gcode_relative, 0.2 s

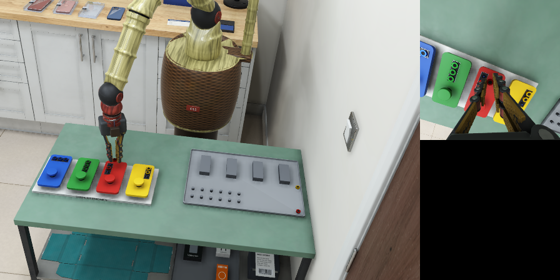R 605 -232 82, 0 1 -100, -49 87 1, 15. Base. Camera 1853 207 1220, -78 -6 -62, -14 99 9

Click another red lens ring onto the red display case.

G91 G1 X1.0 Y-12.9 Z-8.8 A0.1 B0.2 C-1.6 S0.0
